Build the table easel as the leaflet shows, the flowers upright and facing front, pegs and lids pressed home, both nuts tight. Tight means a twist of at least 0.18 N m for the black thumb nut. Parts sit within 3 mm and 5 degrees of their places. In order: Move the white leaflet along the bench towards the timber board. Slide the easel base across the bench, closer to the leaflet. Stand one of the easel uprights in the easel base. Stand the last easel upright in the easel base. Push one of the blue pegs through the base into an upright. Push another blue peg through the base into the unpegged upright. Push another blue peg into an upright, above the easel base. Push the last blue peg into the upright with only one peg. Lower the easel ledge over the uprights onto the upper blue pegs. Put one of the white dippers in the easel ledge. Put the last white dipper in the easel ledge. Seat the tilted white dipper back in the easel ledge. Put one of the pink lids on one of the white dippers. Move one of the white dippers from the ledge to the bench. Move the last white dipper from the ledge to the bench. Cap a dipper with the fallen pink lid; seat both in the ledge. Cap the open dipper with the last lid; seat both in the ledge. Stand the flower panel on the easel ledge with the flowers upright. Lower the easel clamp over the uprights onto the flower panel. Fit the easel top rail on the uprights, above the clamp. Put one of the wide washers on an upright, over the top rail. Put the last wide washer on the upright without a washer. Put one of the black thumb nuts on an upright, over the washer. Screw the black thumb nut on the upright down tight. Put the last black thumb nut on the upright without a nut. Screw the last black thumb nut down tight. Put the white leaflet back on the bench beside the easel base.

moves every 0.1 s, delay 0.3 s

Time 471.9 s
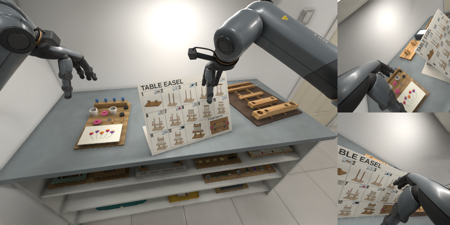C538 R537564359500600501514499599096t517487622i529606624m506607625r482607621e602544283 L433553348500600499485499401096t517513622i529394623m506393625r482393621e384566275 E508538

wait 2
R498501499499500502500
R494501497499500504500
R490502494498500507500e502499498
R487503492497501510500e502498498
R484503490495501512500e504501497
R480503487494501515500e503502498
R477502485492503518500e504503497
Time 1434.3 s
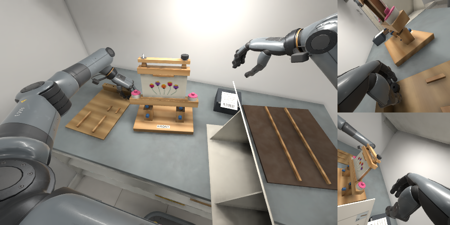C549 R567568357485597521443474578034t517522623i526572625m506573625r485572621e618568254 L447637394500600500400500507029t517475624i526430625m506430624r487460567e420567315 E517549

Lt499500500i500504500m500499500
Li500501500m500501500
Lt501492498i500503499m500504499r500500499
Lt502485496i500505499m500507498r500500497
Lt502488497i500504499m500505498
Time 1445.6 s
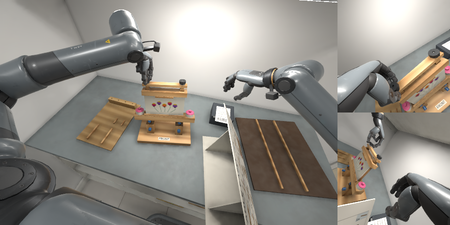C549 R567596357485597521443474578034t517522623i526572625m506573625r485572621e617580247 L480589369499598481493481402022t517472624i525433625m506433625r487460566e402550305 E517549

L499499500500523496500t504472489i499515496m500515494r500500497
L499499500499543493500t503473489m500516494r500500497
L498499500499552491500m500515494
L498500500499553490500r500500497
L499500501499553489500
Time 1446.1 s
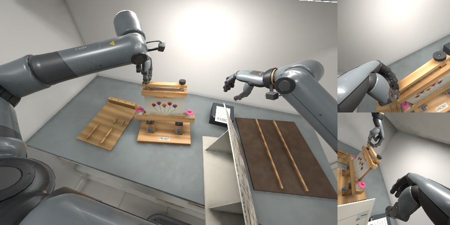C549 R567596357485597521443474578034t517522623i526572625m506573625r485572621e616580247 L480589369498598481488481403017t517468623i525435624m506433624r487460563e401550304 E517549

L500500501499554489500
L500500501499554489500r500499498
L500500500499550490500t502479492i499510497m500511496
L501500499499532494500t501493498i500504499m500504499r500500501
L501500499500512497500t500501500i500499500m500499500
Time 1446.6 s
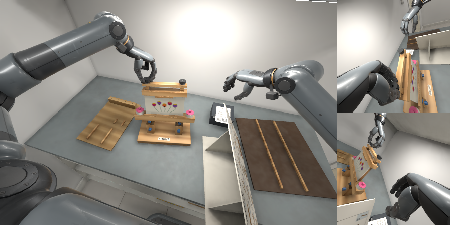C549 R567596357485597521443474578034t517522623i526572625m506573625r485572621e617580247 L479589369498598481410490458017t517468623i525435624m506434624r487460559e400553303 E517549

Lt500501500i500499500r500501501
Lt500501500i500498500m500498500
Lt500501500i500498500m500498500
Lt500507500i501495500m500494500r500500501
Lt500507500r500500504
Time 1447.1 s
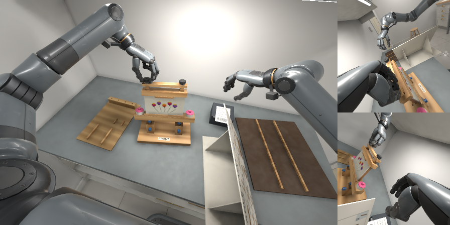C549 R567596357485597521443474578034t517522623i526572625m506573625r485572621e617580247 L479589369499598482400500505021t517471623i525433624m506432624r487460559e408558309 E517549

Lm500497500r500500505
Lm500501500r500500505
Lr500500504
hold
hold
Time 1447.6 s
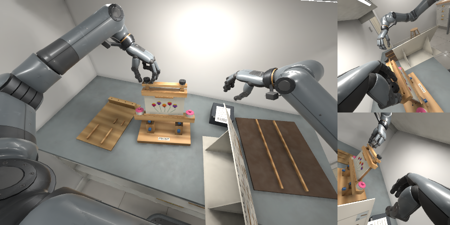C549 R567596357485597521443474578034t517522623i526572625m506573625r485572621e617580247 L479589369499598481400500505034t517478623i526428624m506427624r487460563e408558309 E517549

L500499501500477505500
L500497502500454509500
L500497499501447510500e473476477
L501498498501447510500
L502499499501447509500
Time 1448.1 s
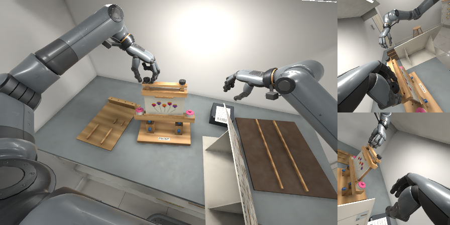C549 R567596357485597521443474578034t517522623i526572625m506573625r485572621e616580247 L479589369498598481400497491033t517478623i526428624m506428624r487460566e405557307 E517549

L503500500502447509500t500498500i500502500m500502500
L502501500501447510500t500493500i499508500m500508500
L501500499501450509500t500495500i499506500m500505500
L501499499501469506500t500493499i500503499m500503499r500499499
L501499500501489502500t501483495i500507498m500506497r500500497
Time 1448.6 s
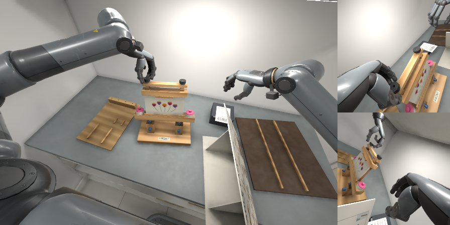C549 R567595357485597521443474578034t517522623i526572625m506573625r485572621e617579247 L479588369498598480456482412033t517478623i526428624m506429624r487460566e398548301 E517549

L500500500t503473490i499512496m500512495
L499500499500504500500t503474490i499513496m500514494r500500497
L499499500499523497500t503474490i499514496m500515494r500500497
L499499500499543492500r500500497
L498500500499552490500m500515494r500500497
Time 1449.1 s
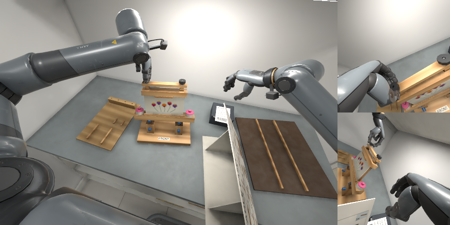C549 R567596357485597521443474578034t517522623i526572625m506573625r485572621e617579247 L480589369499598481503481402018t517469622i525435624m506434624r487460564e403550306 E517549

L497500501500554490500r500500497
L498500501500554489500
L499500501499554489500r500499498
L499500502499553490500
L500500501499550490500t502480493i499510497m500511496
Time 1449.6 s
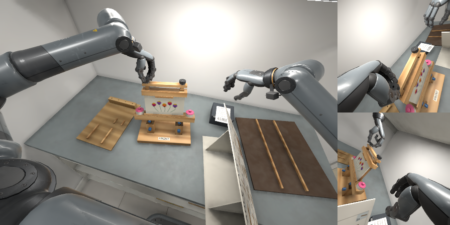C549 R567595357485597521443474578034t517522623i526572625m506573625r485572621e617580248 L479589369498598481434484426017t517469622i525436624m506435624r487460560e398549301 E517549

L500500500499532494500t500493498i500504499m500504499
L501500500t500501500i500499500m500499500r500501501
Li500499500m500499500
L500500499500496500500t500501500i500498500m500498500
L500500500500477504500t500501500i500498500m500497500e483491487
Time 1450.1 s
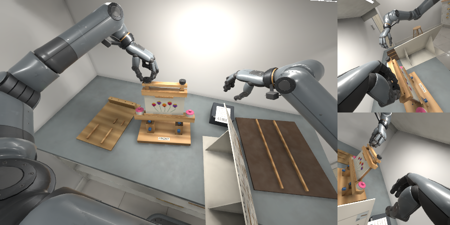C549 R567596357485597521443474578034t517522623i526572625m506573625r485572621e617579247 L479588369499598481400499503018t518470622i525435624m506434624r487459558e408557309 E517549

L500500500501458508500t499505500i500495500m500495500r500500501
L500499499501449510500t499507500i501494500r500500504
L501499498501447509500m500498500r500500505
L502499499501447509500t500503500i500499500r500500505
L502501499501447509500t500498501i500502500m500502500r500500505
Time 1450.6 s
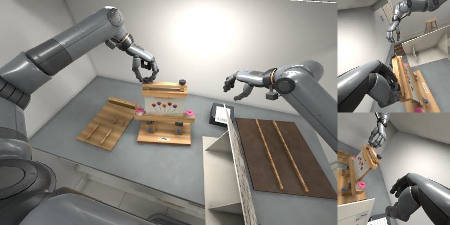C549 R567596357485597521443474578034t517522623i526572625m506573625r485572621e617580247 L479589369498598481404492471026t518473623i526431624m506430624r487460559e402554305 E517549

L502500500501447510500t500491501i499508500m500508500
L502500500501450509500t500489500i499511500m500510500
L501499500501469506500t500493499i500503500m500503500r500499500e514502514
L500500500500489503500t502485495i500506498m500506497r500500497
Lt504473490i499510496m500512494
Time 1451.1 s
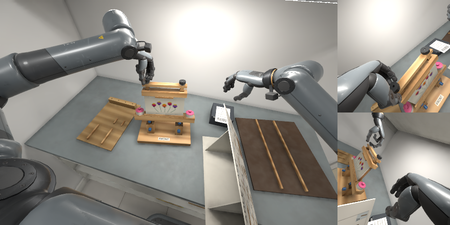C549 R567596357485597521443474578034t517522623i526572625m506573625r485572621e617580247 L479589369498598480475481405029t517476624i526430624m506431624r487460566e399549303 E517549

L499500499500504499500t504473489i499512496m500514494r500500497
L499499500500523496500t503472489i499514496m500516494r500500497
L499499500499543492500r500500497
L498500500499552490500r500500497
L498500501500553490500m500516493r500500497
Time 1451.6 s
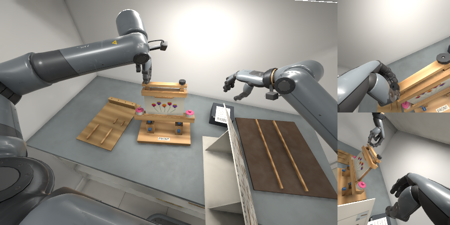C549 R567596357485597521443474578034t517522623i526572625m506573625r485572621e617580247 L480589369499598481501481402018t517469623i525435624m506434624r487460564e403549306 E517549

L498500501499553490500
L499500502499554490500r500499497
L499500502499554489500
L499500501499551490500
L500500500499532493500r500499499
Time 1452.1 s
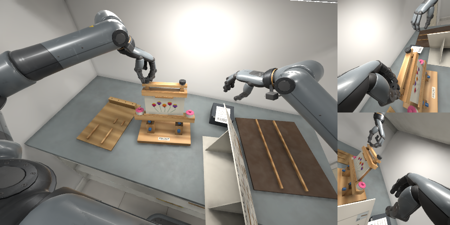C549 R567596357485597521443474578034t517522623i526572625m506573625r485572621e617580247 L479589369498598481421486440017t517469623i525436624m506435624r487460559e398550301 E517549

L501500500
L501500500500502500500
hold
Lt502479492i499510496m500512495r500499500
Lt500493498i500504499m500504499r500499500
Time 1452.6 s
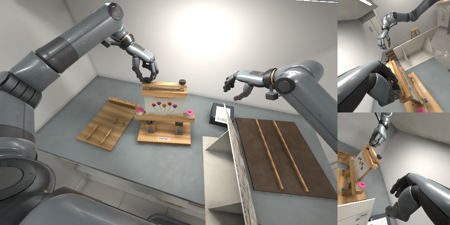C549 R567596357485597521443474578034t517522623i526572625m506573625r485572621e617580247 L479589369499598481400500505017t517469623i525436624m506435624r487458557e408557309 E517549

L500500500t500501500i500499500m500499500r500501500
Lt500501500i500499500r500501500
L500500500500496501500t500501500i500498500m500498500
L500500500500477504500t500501500i500498500m500498500e483488488
L500500500500457508500t500506500i501494500m500494500r500500502
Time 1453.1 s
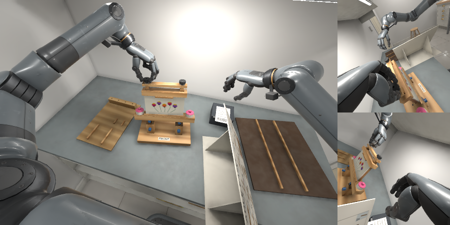C549 R567596357485597521443474578034t517522623i526572625m506573625r485572621e617580247 L479589370499598481400499505021t517471623i525435624m506434625r487458557e408557310 E517549

L500499499501449509500t500507500i501494500m500496500r500501505
L500498498502447509500t500505500i500495500r500501505
L501500498501447510500i500499500r500501506
L503500499501447509500t500497500i500502500m500503500r500501506
L503500500501447509500t500491500i499508500m500508500
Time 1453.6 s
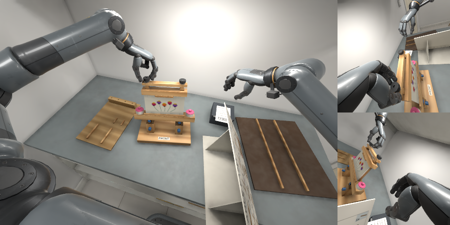C549 R567595357485597521443474578034t517522623i526572625m506573625r485572621e617579248 L479588370498598481418487445033t517478623i526428624m506428625r487459560e400549303 E517549

L502500500501450509500t500490500i499511500m500510500
L501499501501469506500t500497500m500505500
L500500500500489503500t500502500i500499500m500501499
Lt501489497i500502499m500506497r500499499
L499500499500504499500t503476492i499508497m500511495r500500497
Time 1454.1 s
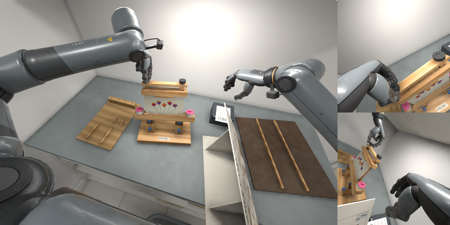C549 R567595357485597521443474578034t517522623i526572625m506573625r485572621e617579247 L480588369499598481499481402021t517472624i525435625m506434625r487460567e401547304 E517549

L499500500500523496500t504469488i499514495m500515494
L499500500499542493500t503472489i499514495m500516493r500500497
L498500500499552491500t503472489i499515495m500517493r500500497
L498500501499554489500r500500497
L498500501499553489500m500516493r500500497
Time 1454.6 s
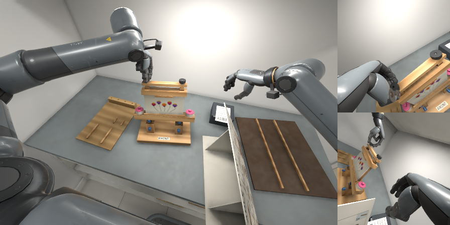C549 R567595357485597521443474578034t517522623i526572625m506573625r485572621e617579247 L480588369498598481480481404017t518469623i525436624m506435624r487460564e401547304 E517549

L498500501499554490500
L499500501499554490500t502472488r500499497e522516521
L499500501499550490500t501478492i499511496m500512495
L500500501499532493500t500492498i500504499m500504499r500500501
L500500500t500501500i500499500m500499500
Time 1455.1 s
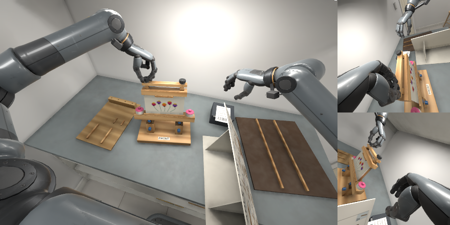C549 R567595357485597521443474578034t517522623i526572625m506573625r485572621e617579248 L479588369497598481406491467017t518470623i525436624m506436624r487460560e400550303 E517549

Lt500501500i500499500
L500500500500496501500t500501500i500498500m500498500
L500500500500477504500t500502500i500498500m500498500
L500500500501457508500t500506500i501494500m500494500r500500501
L500499499501449510500t499506500i501493500m500495500r500500504
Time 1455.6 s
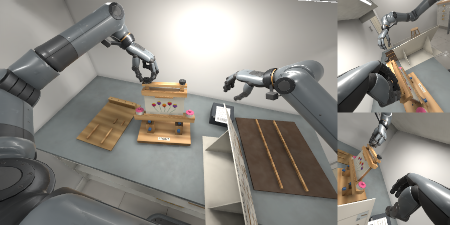C549 R567596357485597521443474578034t517522623i526572625m506573625r485572621e617580247 L479589370499598481400499504021t518472623i525434624m506434625r487459560e408555310 E517549

L501498498501448509500i501494500r500500505
L502499498501447509500i500499500r500500504
L502500499501447509500t499497501i500502501m500503500r500500503e502489501
L502500500501447510500t499491501i499508501m500509500
L502500500501450509500t500489500i499511500m500510500
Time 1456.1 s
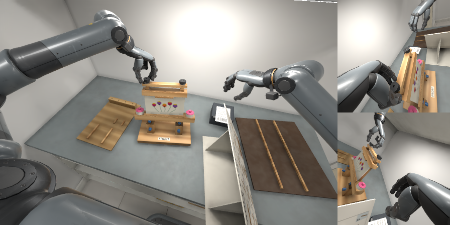C549 R567596357485597521443474578034t517522623i526572625m506573625r485572621e617580248 L479589369498598481431484429034t517478623i526426624m506428625r487460564e398548301 E517549

L502499501501469505500t501492498i500505499m500504499
L501500500500489502500t502483494i500507497m500508496r500500497
Lt504472489i499510496m500513493
L499499499500504500500t503479492i499508497m500511495r500500497
L499499500500523496500t502480494i499509498m500512496r500500497
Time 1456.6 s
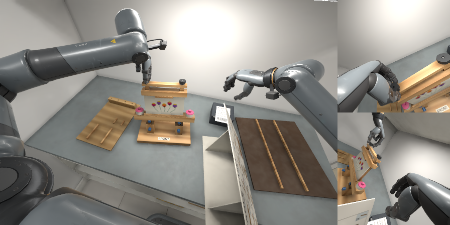C549 R567596357485597521443474578034t517522623i526572625m506573625r485572621e616579247 L480589369499598481503481402021t516472624i525434625m506434625r487460566e402547305 E517549

L499499500499543492500r500500497
L498499500499551491500t501479493i499510497m500513495r500500497
L498499501500551490500t502474490i499512496m500515494r500500497
L498500502500551490500t502472488i499514495m500516493
L499500502499551490500r500499498
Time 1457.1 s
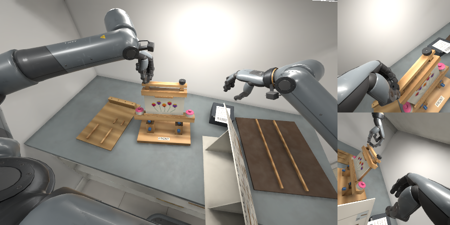C549 R567595357485597521443474578034t517522623i526572625m506573625r485572621e617579247 L480589369498598480461481410018t517469623i525435624m506434625r487460561e399546302 E517549

L499500501499552490500r500499498
L499500501499552490500i499513496
L500500501499536492500
L501499500499516496500r500499499
hold
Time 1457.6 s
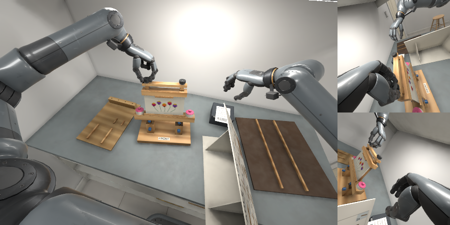C549 R567595357485597521443474578034t517522623i526572625m506573625r485572621e617579247 L479589369498598482402495482017t517469623i525435624m506435625r487459558e402551305 E517549

hold
Lt501479492i499510497m500513494
L500500501500499501500t500491498i500504499m500506498
Lt501500500i500499500m500499500e499497499
L500499500500496501500t500501500
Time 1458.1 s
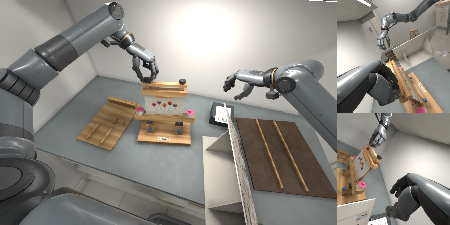C549 R567595357485597521443474578034t517522623i526572625m506573625r485572621e617579247 L479589369499598481400500505017t517469623i525435624m506435625r486458556e408555310 E517549

L500500500500477504500t500501500i500498500m500498500
L500500500501457508500t500501500i500498500m500498500
L500499499501449509500t500504500i500496500m500496500r500500501
L501499498501447509500t500507500i501494500m500496500r500501505
L502499499501447509500t500506500
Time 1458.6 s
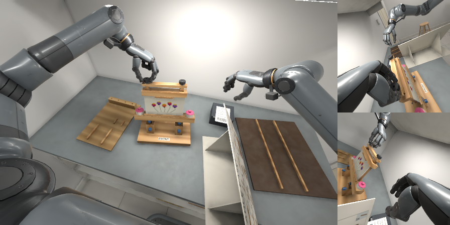C549 R567596357485597521443474578034t517522623i526572625m506573625r485572621e616580247 L479589369498598481402494481023t517472623i525432624m506432625r486458556e405553307 E517549

L503500499501447509500t500496500i500502500m500504500r500502509e502489501
L502500500501447510500t500495500i499511500m500506500
L501499500501450509500t500495500i499511500
L501499500501469505500t500496500i500505500m500506500
L500500500500489502500t500500499i500501500m500501500
